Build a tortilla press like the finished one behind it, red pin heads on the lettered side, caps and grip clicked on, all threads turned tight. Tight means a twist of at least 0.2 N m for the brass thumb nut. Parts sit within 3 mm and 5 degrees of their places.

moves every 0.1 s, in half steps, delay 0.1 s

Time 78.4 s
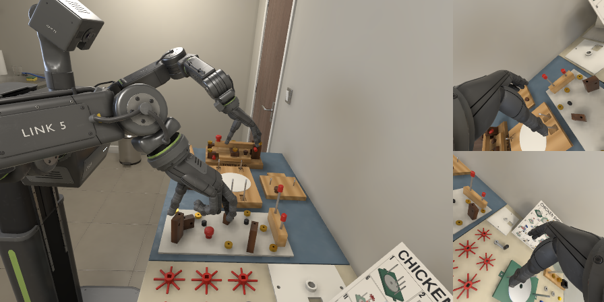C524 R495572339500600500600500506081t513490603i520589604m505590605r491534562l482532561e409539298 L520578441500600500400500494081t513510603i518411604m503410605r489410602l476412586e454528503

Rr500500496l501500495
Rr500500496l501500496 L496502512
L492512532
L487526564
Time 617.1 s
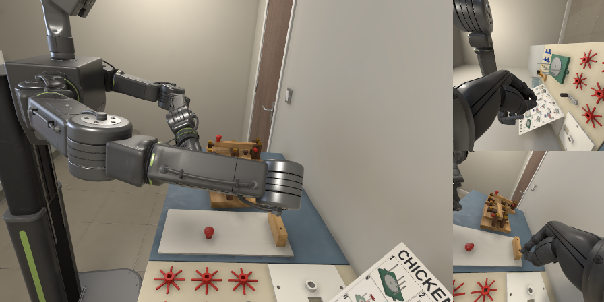C524 R527585364493594532544474586000t508537602i517540605m506537557r492535551l482534546e452546344 L491587385561572467522524595000t514466604i520458605m505461603r492466551l482466546e450559496

B505507424
B504506430
B504505436
Ri499500500 B504505443
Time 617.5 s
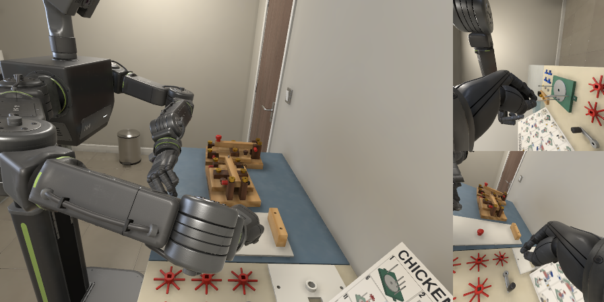C524 R508585336501594533562474574000t509537602i518540605m506537557r492535551l482534546e429546331 L477587363553572455542524588000t514466604i520458605m505461603r492466551l482466546e461559479

R497498503 B504505450
B503504459
B502503468
B501502477
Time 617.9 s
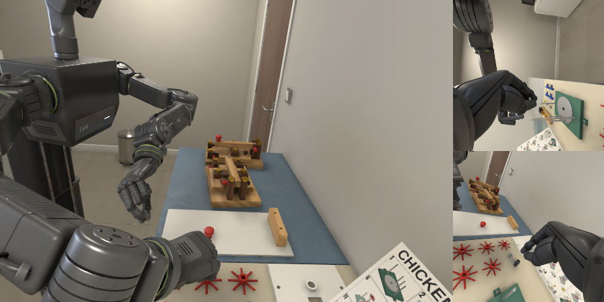C524 R493585319505594532571474565000t508537602i517540605m506537557r492535551l482534546e413546326 L466587351546572448554524581000t514466604i520458605m505461603r492466551l482466546e466559467

B501501487
hold
hold
hold
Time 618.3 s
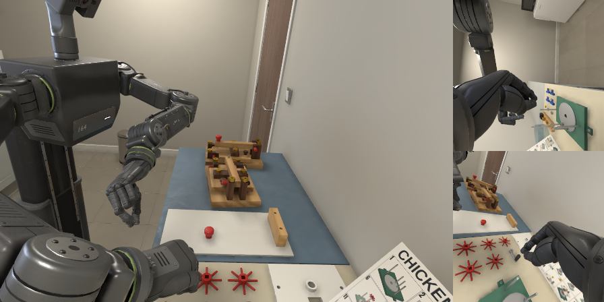C524 R488585316506594532573474563000t508537602i517540605m506537557r492535551l482534546e408546325 L463587348545572447556524579000t514466604i520458605m505461603r492466551l482466546e467559463

hold
hold
hold
L504498514500494503500t499500499i500499500m501497501
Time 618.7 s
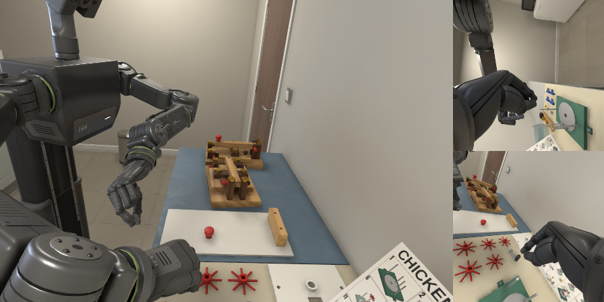C524 R489585316506595532573474563000t508537602i517540605m506537557r492535551l482534546e408546325 L463587348545572447556524579000t514466604i520458605m505461603r492466551l482466546e467559463

L513498526501486508500t499510501i501489502m501486503r500500502l500500501
L525498549502472517500t499523501i502479502m501476503e512516533
L535496565504462524500t499526501i500477500m500474501l500500501e517508545
L544494582506450531500i499480499m500480500r500500502l500500501e520510555
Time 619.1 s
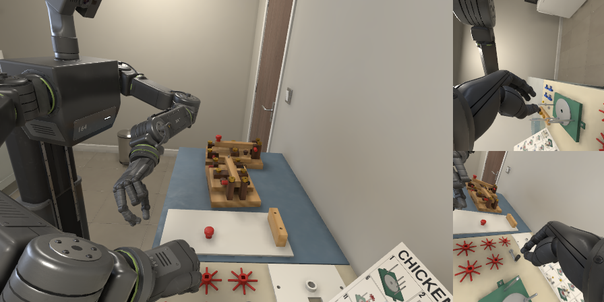C524 R489585316506594532573474563000t508537602i517540605m506537557r492535551l482534546e408546325 L466587353545575452547526584024t513480605i521444607m506443606r492466553l482466547e468561466

L551496593506442536500m500489499l500500501e519512559
L555496600505438538500r500500502l500500501e516516562
L561496602507436539500t500501500l500500501e513516560
L561496602507436539500e510514557
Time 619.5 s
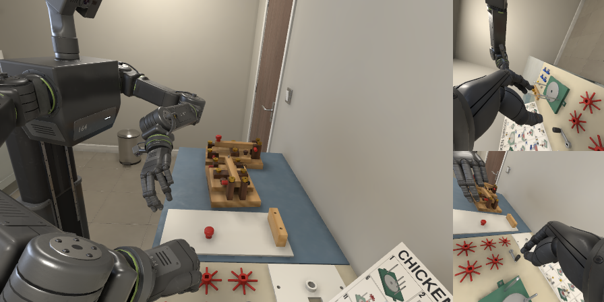C524 R489585316506594532573474563000t508537602i517540605m506537557r492535551l482534546e408546325 L474587368542585468513529595052t512493605i520429606m506428605r492466555l482466548e472563476

L560496603507436539500e508510553
L560498603507436539500e508504553
L560500603508438538500e511486553
L557520601508440538500l500501501e510482554
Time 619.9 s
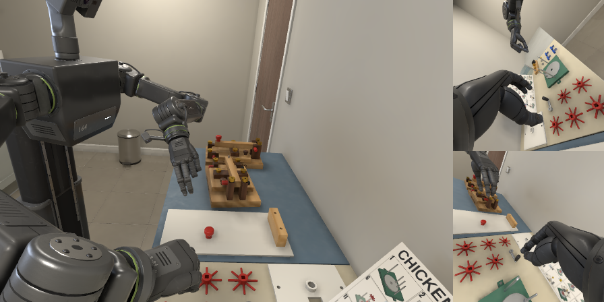C524 R489585316506594532573474563000t508537602i517540605m506537557r492535551l482534546e408546325 L484587385530594485472524593053t512493605i520428606m506428605r492466555l482466549e474565486

L555544594508444535500e505496551
L546586579506452531500e496526543
L538620564505460525500
L529642552505468519500l501500500
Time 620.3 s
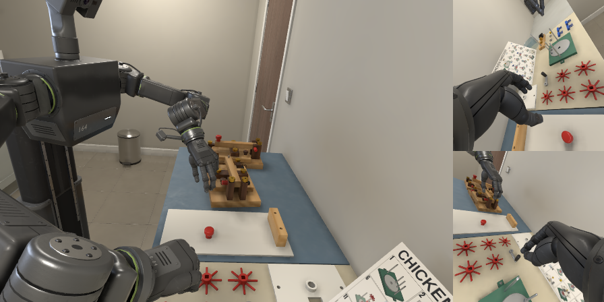C524 R489585316506594532573474563000t508537602i517540605m506537557r492535551l482534546e408546325 L493596399514599495442512580053t512493605i520428606m506428605r492466555l482467550e475564495

L526650547505472517500
L521648543504476514500
L521638541503478513500
L515620533502482510500
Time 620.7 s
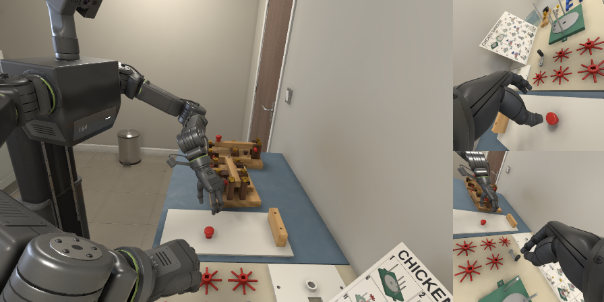C524 R489585316506595532573474563000t508537602i517540605m506537557r492535551l482534546e408546325 L498620407504600499429503570053t512493605i520428606m506428605r492466555l482467550e471576499

L510598526501488506500
L505570517500494503500
L501546508
L499524504500498500500
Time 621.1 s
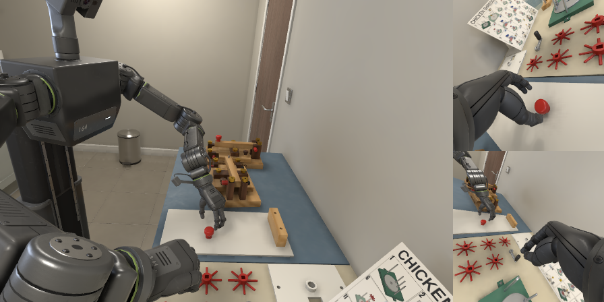C524 R489585316506595532573474563000t508537602i517540605m506537557r492535551l482534546e408546325 L499636411500600500424500565053t512493605i520428606m506428605r492466555l482467550e467584500

hold
hold
hold
hold
L497514503t500496500i500504500m500505500
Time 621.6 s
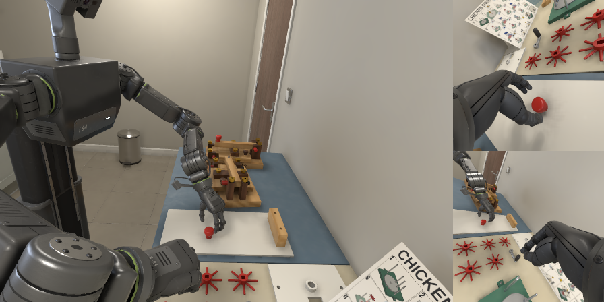C524 R489585316506595532573474563000t508537602i517540605m506537557r492535551l482534546e408546325 L499638411500600500424500565053t512493605i520428606m506428605r492466555l482467550e466586500

L497528503499500502500
L497536503t500496500m500505500
L497530503t500496500i500505500m500505500
L497518503t500496500m500505500
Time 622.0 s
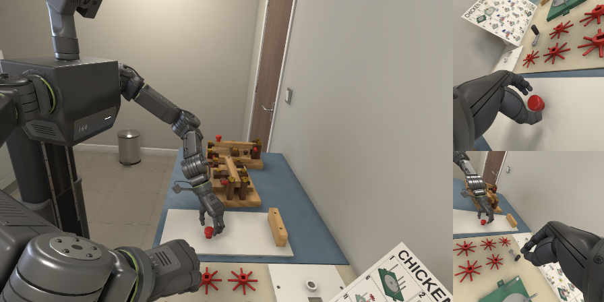C524 R489585316506595532573474563000t508537602i517540605m506537557r492535551l482534546e408546325 L499643411500600500424500565044t512490605i520432606m506433605r492466555l482467550e465587500

Lt500496500i500506500m500505500
Lt500496500i500507500m500505500
Lt500496500i500507500m500505500
Lt500495500i500507500m500505500
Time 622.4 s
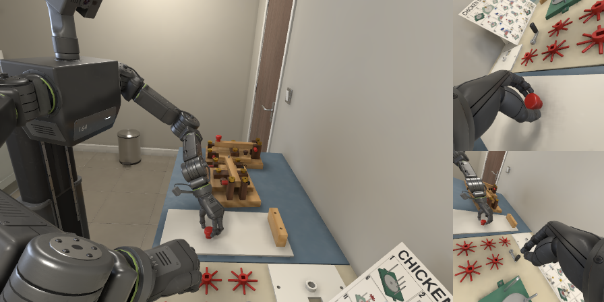C524 R489585316506595532573474563000t508537602i517540605m506537557r492535551l482534546e408546325 L499644411499600500424500565032t512485605i520440606m506440605r492466555l482467550e464588499

Lt500495500i500507500m500505500
Lt500495500i500507500m500505500
Lt500495499i499504499m500502499
Lt502485496i499507497m499505497r500500498l500500499
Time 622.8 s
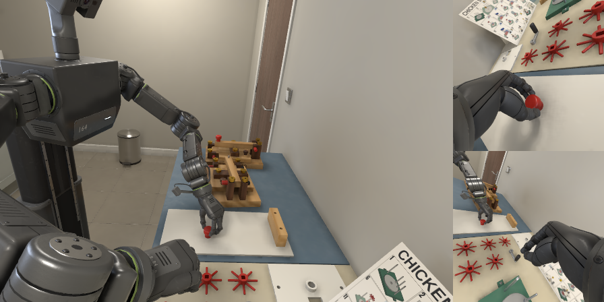C524 R489585316506595532573474563000t508537602i517540605m506537557r492535551l482534546e408546325 L499644411500600500424500565025t512483605i521446606m506444606r492466555l482467550e464588499

Lt503476493i498510496m499509496l500500498
Lt503474492i498512496m499510496r500500498
Li498514496m500511496r500500498l501500498
Li498514495r500500498l501500498
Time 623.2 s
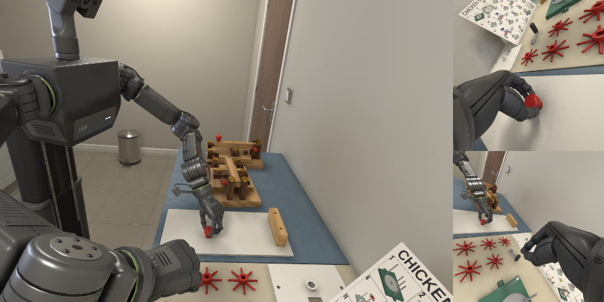C524 R489585316506595532573474563000t508537602i517540605m506537557r492535551l482534546e408546325 L499644411500600500424500565023t512480604i520446606m505444605r492466553l482467548e464588499

Lm500512496r500500498
Lr500500498l500500498
hold
L497488503r500500498l500500498
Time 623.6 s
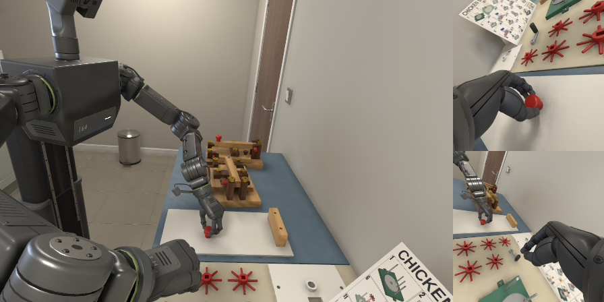C524 R489585316506595532573474563000t508537602i517540605m506537557r492535551l482534546e408546325 L499644411500600500424500565022t512481605i521447606m506445605r492466551l483467546e464588499

L498466509
L501434524r500500498l500499499
L505406548
L508388569500498500500
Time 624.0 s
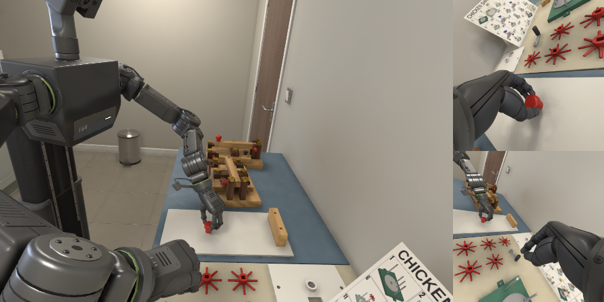C524 R489585316506594532573474563000t508537602i517540605m506537557r492535551l482534546e408546325 L499638413500600500424500565022t512481605i521447605m506445605r492466549l482466544e465587501

L510378583e518440579
L511382594500498500500t504475491r499499499l500499499e512436587
L512392605500498500500e502436595
L513414619
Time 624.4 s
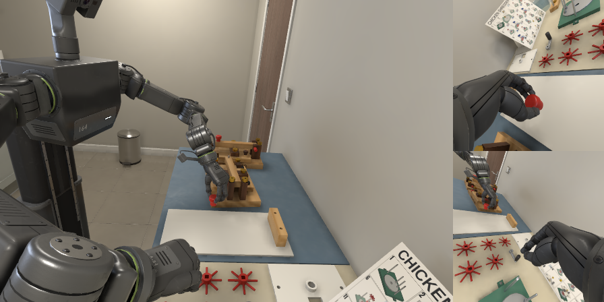C524 R489585316506594532573474563000t508537602i517540605m506537557r492535551l482534546e408546325 L502619426500600500423500564022t512481605i521446606m506445605r492466548l482465543e468578514

L516442635502496501500
L517466646t503475492r500499499
L518486652502496501500
L518494655
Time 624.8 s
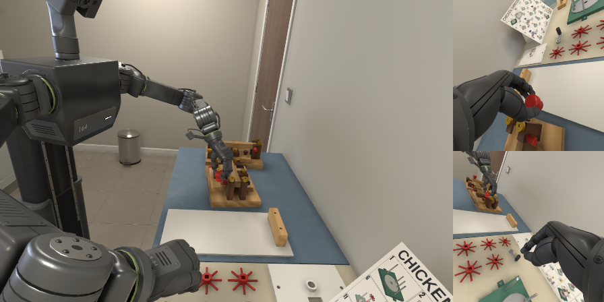C524 R489585316506594532573474563000t508537602i517540605m506537557r492535551l482534546e408546325 L505610447500600500422500563022t513481604i521446606m506445605r491465547l482465543e465571532

L518498655500496500500
L518498655e427458595
L520498653500496500500
L520498653500496500500
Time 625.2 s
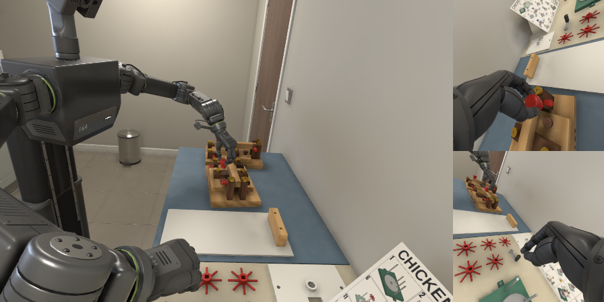C524 R489585316506594532573474563000t508537602i517540605m506537557r492535551l482534546e408546325 L508610472500600500421500561022t513481604i521446606m506445605r491464547l482465543e454565550

L518500652
L518500649500496500500
L517500646502496501500
L516506632502496501500
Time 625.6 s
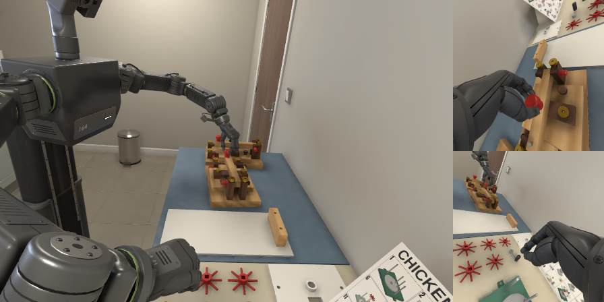C524 R489585316506594532573474563000t508537602i517540605m506537557r492535551l482534546e408546325 L512610496500600499420500560022t513481604i521446606m506445605r491464547l482465543e441559562

L512520608
L508530576500498500500
L504534542
L500528518
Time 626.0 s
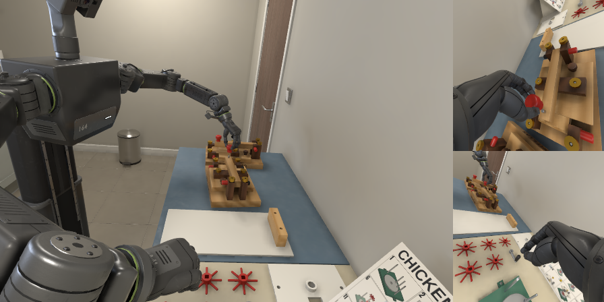C524 R489585316506595532573474563000t508537602i517540605m506537557r492535551l482534546e408546325 L515613514499600499419500559022t513481604i521446606m506445605r491464547l482465543e434555566

hold
Ri501500500
hold
hold
hold
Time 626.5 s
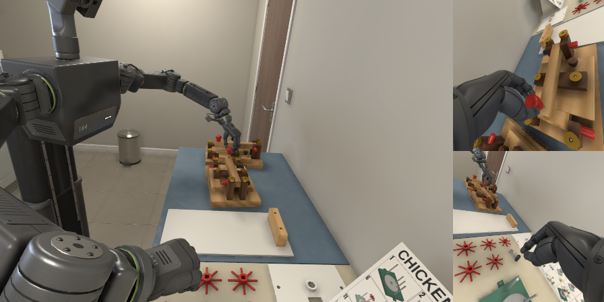C524 R489585316506595532573474563000t509537602i518540605m506537557r492535551l482534546e408546325 L515616515499600500419500558022t513481604i521446606m506445605r491464547l482465543e434556567

Ri499500500
hold
Ri499499500
hold
hold
Rt502501500
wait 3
L498500499
hold
hold
L497498500
hold
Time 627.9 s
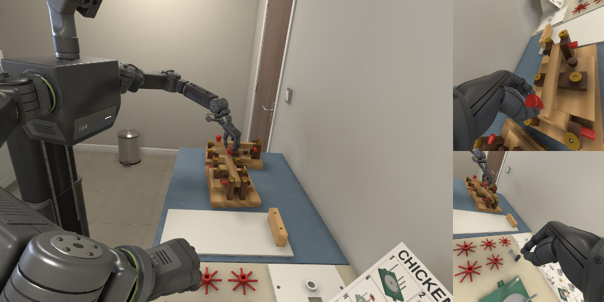C524 R489585316506595532573474563000t508537602i517540605m506537557r492535551l482534546e408546325 L515616514499600500419500558022t513481604i521446606m506445605r491464547l482465543e434556566

Rt502501500
Ri501500500
L496502502501500496500
L494504501502500491500
Rt502500500i500501500 L494506501
Rl500500501 L494506501502500494500
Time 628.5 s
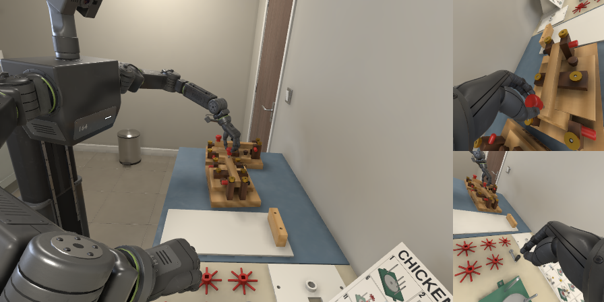C524 R489585316506595532573474563000t509537602i518539605m506537557r492535551l482534546e408546325 L515617515502600500419501558022t513481604i521446606m506445605r491464547l482465543e434556567

Rm500500501
Rt502501499 L497504500
L497504500
Rm500500499 L497504500
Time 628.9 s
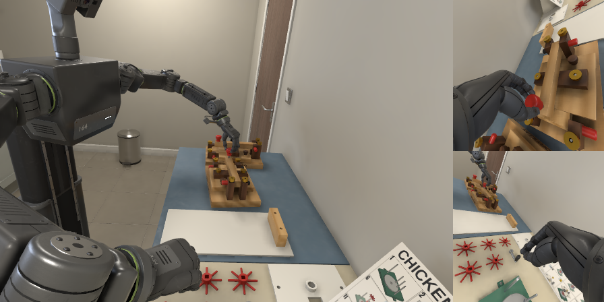C524 R489585316506595532573474563000t508536602i518538604m506537558r492535551l482534547e408546325 L515617515504600501419502558022t513481604i521446606m506445605r491464547l482465543e433556567

Rm500500499l500500499 L497504500
L497504500
L497506500
hold
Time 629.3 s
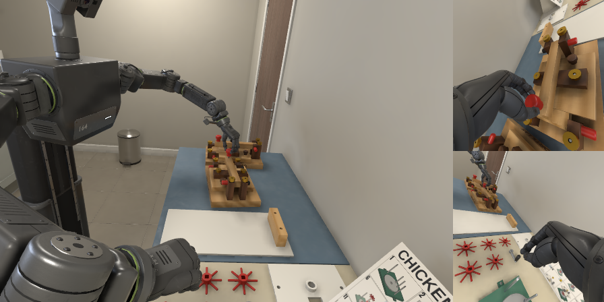C524 R489585316506595532573474563000t508536602i517538604m506537557r492535551l482534546e408546325 L514618515504600501419502558022t513481604i521446606m506445605r491464547l482465543e433556567

L499504502
L500504500
L497504500i497514495m499512494r500499500
L497504500
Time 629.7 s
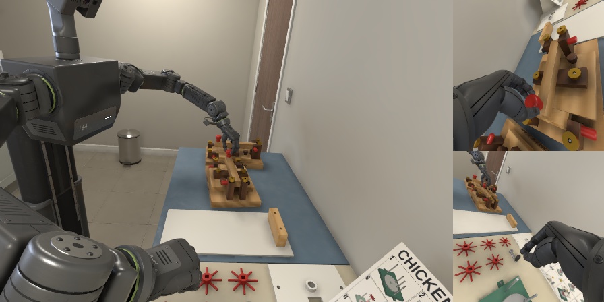C524 R489585316506595532573474563000t508536602i517538604m506537557r492535551l482534546e408546325 L515619515504600501419502558022t513481604i521446606m506445605r491464547l482465543e433556567

L497502500
hold
hold
hold
L499500502t504465486i497519493m500517492
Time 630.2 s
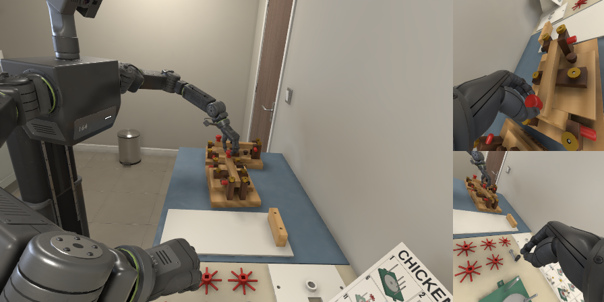C524 R489585316506595532573474563000t508536602i517538604m506537557r492535551l482534546e408546325 L514620514504600501419502558022t513481604i520446606m505445605r491464547l482465543e433557567

Lt505461482i496521491m499519490
L500500500t505459480i496523490m499521489
L500500500m500521489
Lm504520489
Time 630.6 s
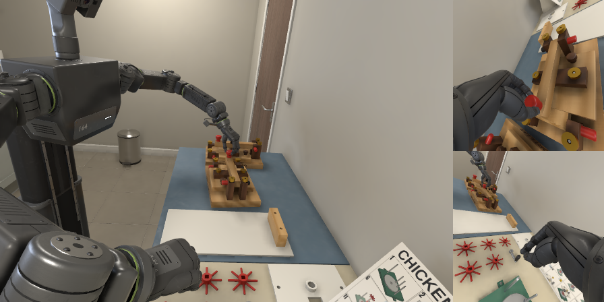C524 R489585316506595532573474563000t508536602i518538604m506537557r492535551l482534546e408546325 L515620514504600501419502558021t514480604i515446605m500447604r491464547l482465543e434557567

L499502502
Lt500459480m501519489
L497504500i500523491m499519490
L497506500
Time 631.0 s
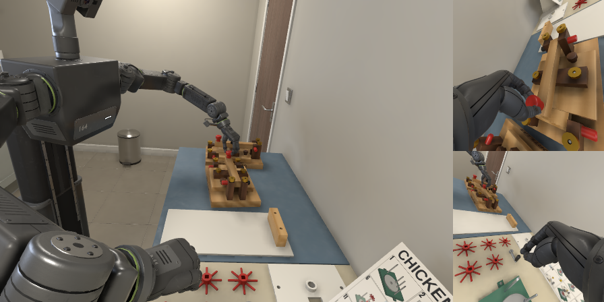C524 R489585316506595532573474563000t508536602i518538604m506537557r492535551l482534546e408546325 L515620515504600501419502558022t515481605i517447606m507446605r491464547l482465543e434557567

L499508502
L497508503m504521488
L499510504
L499512504
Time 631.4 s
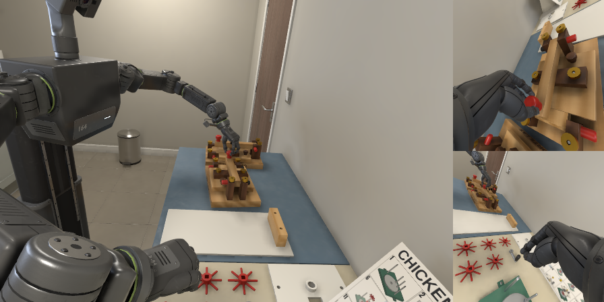C524 R488585316506594532573474563000t508536602i518539604m506537557r492535551l482534546e408546325 L515621514504600501419503558020t512480605i519448606m500447605r491464547l482465543e434557566

L497514503t502460480
L497516503
hold
L499516504
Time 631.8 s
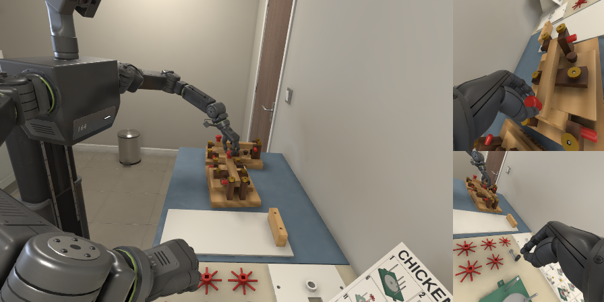C524 R488585316506594532573474563000t509536602i518539604m506537557r492535551l482534546e409546325 L515621514504600501419503558020t511480604i519449606m502446605r491464547l482465543e434557566

L499516504
hold
hold
L499528507500500503500
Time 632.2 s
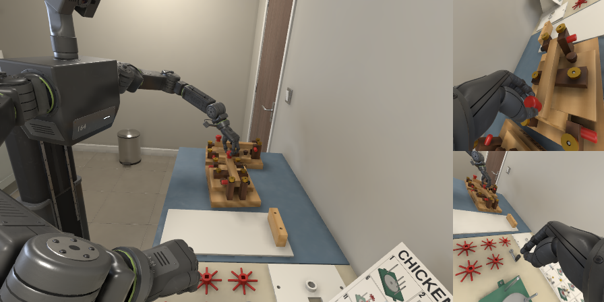C524 R488585316506594532573474563000t509536602i518539604m506537557r492535551l482534546e409546325 L515621514505600501419503558020t509481604i519449605m502446605r491464547l482465543e434558566

L500536510499500504500
L500538510t508458480m502519491
L500538510
hold
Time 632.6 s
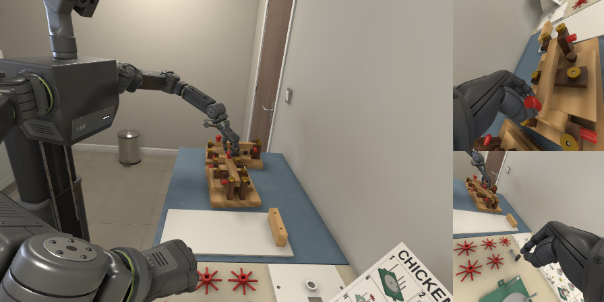C524 R488585315506594532573474563000t509536602i518539604m506537557r492535551l482534546e409546325 L515621514504600501419503558021t509481604i519450605m503445604r491464547l482465543e435558566

hold
hold
hold
Rt502499501i500506502m500500504
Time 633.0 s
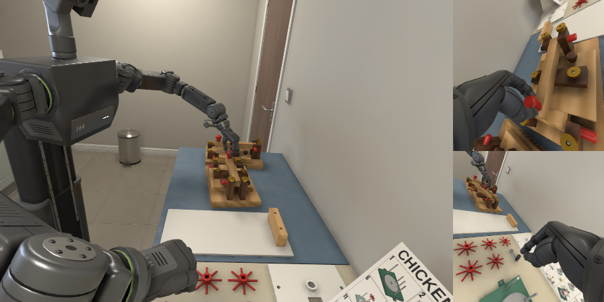C524 R488585316506594532573474563000t509536602i518539604m506537557r492535551l482534546e409546325 L515622514504600501419503558021t509481604i520450605m507445604r491464547l482465543e435558566

Rt500482504i501521504m499502520r500500501l501500501
Rt501467504i504540502m498518539r500500502l500500501
Rt502457500i503543498m499547542r500499504l501499502
Rt502468497m501545527l500499503
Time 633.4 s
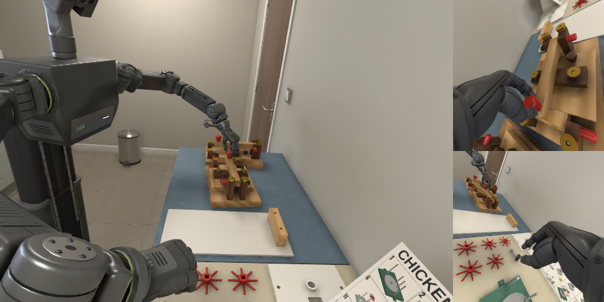C524 R488585316506594532573474563015t509520606i519558609m505538579r492534552l482534547e409546325 L515622514504600501419503558021t509481604i520450605m507445604r491464547l482465543e435558566

Rm502531507r500500502
Rt501494498i500506498m501516500r500500501
Ri500502499l500500501
hold
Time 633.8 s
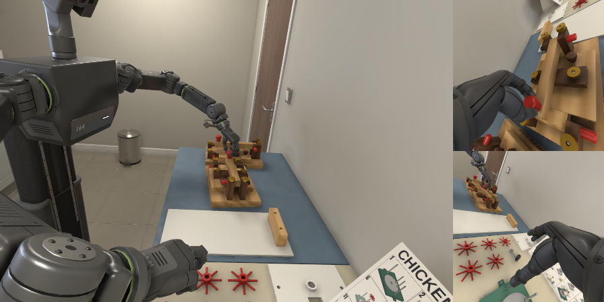C524 R488585316506594532573474563081t511489603i521589604m505585605r492534555l482533549e409546325 L515622514504600501419503558021t508481604i520450605m507445604r491464547l482465543e435558566

Rt501500500
Ri499500500
hold
L505504504500500500500
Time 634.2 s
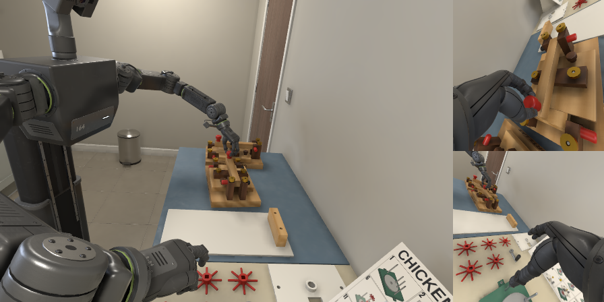C524 R488585316506594532573474563081t512489603i521590604m505590606r492534555l482533550e409546325 L515622514504600501419503558021t508481604i520450605m507445604r491464547l482465543e435558566

hold
hold
L502508504
hold
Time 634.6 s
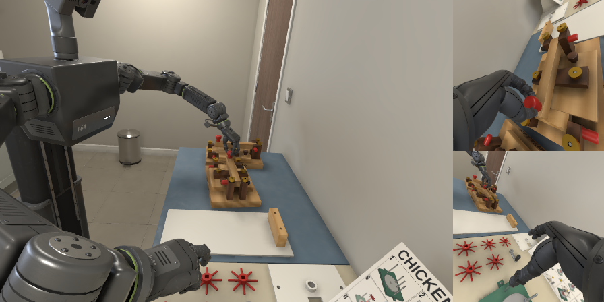C524 R489585316506595532573474563081t512489603i520589604m505590606r492534555l482533550e409546325 L515621514504600501419503558021t508481604i520450605m507445605r491464547l482465543e435558566

hold
L499500502
hold
hold
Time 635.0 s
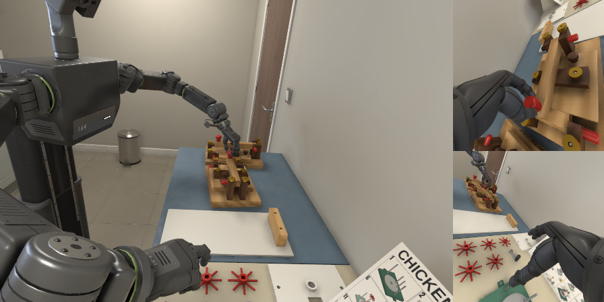C524 R488585316506594532573474563081t512489603i520589604m505590606r492534555l482533550e409546325 L515621514504600501419503558020t508480604i520450605m507445605r491464547l482465543e434558566

hold
hold
L497498500
hold
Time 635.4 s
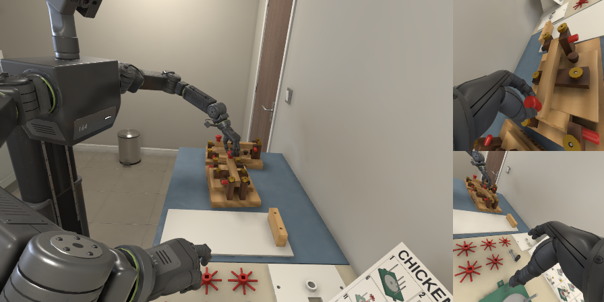C524 R489585316506595532573474563081t512489603i520589604m505590606r492534555l482533550e408546325 L516621514504600501419503558020t508480604i520450605m507445605r491464547l482465543e434558566

hold
hold
R498498506t500502501i500498501m500499500 L497504503t509461482i497519491
R498494524500500497500t500511501i500491501m500495499 L496522505502502501500t504480494i498509496m498510496
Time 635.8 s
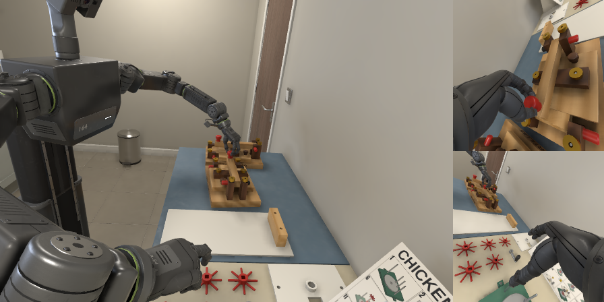C524 R489585316506595532573474563081t512489603i520589604m505590606r492534555l482533550e408546325 L516621514504600501419503558020t508480604i520450605m507444605r491464547l482465543e434558566

R502488551498500496500t500510501i500492501 L492538509t501500500i501500500m501500500
R503480591496498492500m500495500 L492540509502502504500t501500500i503500500m501499500
R509472628496498489500t500506500i500496500m500494500 Lt501501500i501499500m501498500
R510468655496498486500t500506500i500495500m500494500e450486485 L499518507t501502500i500499500
